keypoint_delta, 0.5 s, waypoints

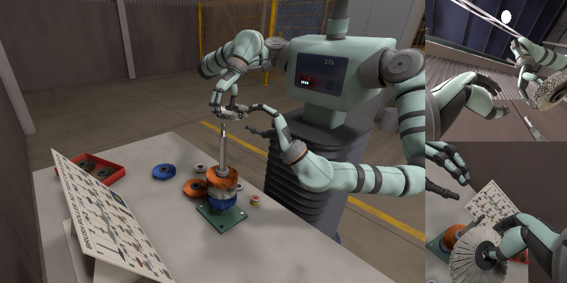R 37 234 644, 0 100 0, -79 0 -61, 31, tips 13 18 104, 20 62 105, 6 62 105. L 97 219 540, -86 0 51, 0 100 0, 32, tips 13 -17 104, 20 -62 105, 6 -62 105. Base. Camera 585, 0 46 89, 100 0 0

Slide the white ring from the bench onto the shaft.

R477471506487500491511500509t502523493i498487497m500488496 L499500501501501499501501499t500501500i500500500m500500500 B500500500
